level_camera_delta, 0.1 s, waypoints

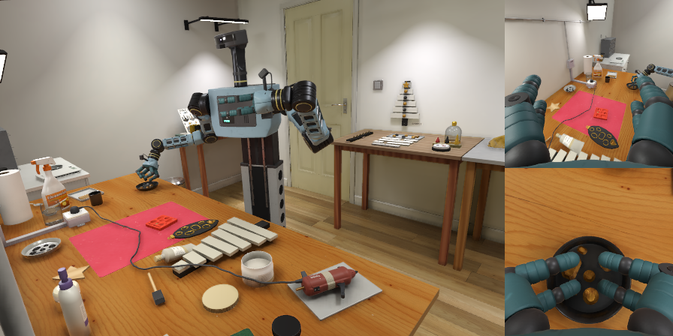R -638 523 1609, -30 77 -57, -88 1 47, 18, tips 19 -17 108, 19 17 108, -19 18 108, -19 -17 108. L -69 86 947, -94 7 33, 34 3 94, 112, tips 19 66 131, 19 -66 131, -19 -66 131, -19 66 131. Base. Camera 568, -2 29 96, 100 7 0

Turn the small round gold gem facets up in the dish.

R500510495500500500497t500502501i500498501m500497501r500502501 L500500499500500500500 B500500500
